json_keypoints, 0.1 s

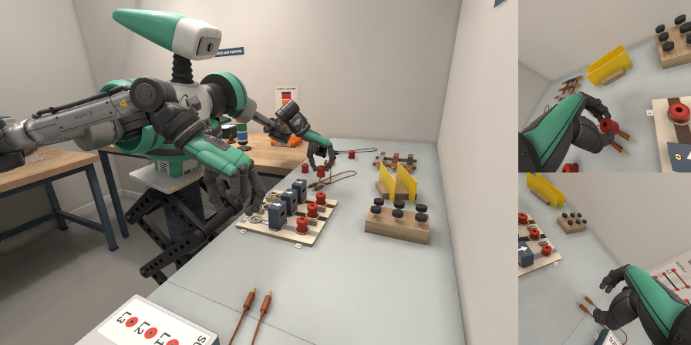R 458 -326 991, 0 -1 -100, 94 34 -1, 38, tips 15 20 124, 23 73 126, 6 74 125, -10 40 66, -21 39 60. L 453 190 883, 2 -1 -100, -85 -52 -1, 22, tips 15 -30 124, 24 -67 125, 6 -66 124, -10 -41 57, -22 -41 51. Base. Camera 718 -676 1216, -47 81 -36, 87 49 -6
{"right": {"points": [458.5, -325.7, 1111.1, 430.7, -336.3, 991.2, 485.5, -316.4, 990.9], "thumb": [15.1, 20.2, 124.0], "index": [23.4, 73.5, 125.6], "middle": [6.3, 73.5, 125.5], "ring": [-9.6, 39.9, 66.3], "little": [-20.9, 39.0, 60.0]}, "left": {"points": [450.7, 191.6, 1003.1, 434.9, 179.2, 883.0, 470.5, 200.8, 883.3], "thumb": [15.4, -29.5, 123.9], "index": [24.3, -66.5, 125.1], "middle": [6.0, -65.8, 124.5], "ring": [-9.7, -41.1, 56.9], "little": [-21.8, -41.1, 51.4]}, "base": [0.0, 0.0, 0.000]}

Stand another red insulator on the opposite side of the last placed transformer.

{"right": {"points": [458.4, -325.6, 1111.3, 430.6, -336.2, 991.4, 485.6, -316.2, 991.2], "thumb": [15.3, 19.6, 124.0], "middle": [6.2, 73.6, 125.5], "ring": [-9.7, 39.8, 66.2], "little": [-20.7, 39.1, 60.1]}, "left": {"points": [428.9, 161.3, 1007.8, 418.9, 152.6, 887.8, 441.0, 167.6, 887.8], "thumb": [17.0, -44.5, 119.8], "index": [22.3, -57.5, 123.1], "middle": [5.8, -58.5, 121.8], "ring": [-10.7, -42.1, 55.9], "little": [-21.6, -41.3, 50.9]}, "base": [-0.1, 0.0, 0.000]}
